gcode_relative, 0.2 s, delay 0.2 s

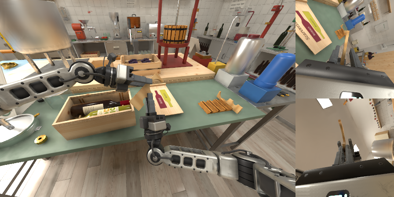R 428 1 214, 71 13 69, 57 46 -67, 7. L 465 11 253, 31 -88 -35, -58 -47 67, 32. Base. Camera 126 1 449, 78 1 -63, 1 -100 0

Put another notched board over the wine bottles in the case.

T1 G91 G1 X0.0 Y0.0 Z0.0 A0.0 B0.0 C0.0 S0.2
T2 G91 G1 X0.0 Y0.0 Z0.0 A0.0 B0.0 C0.0 S0.0
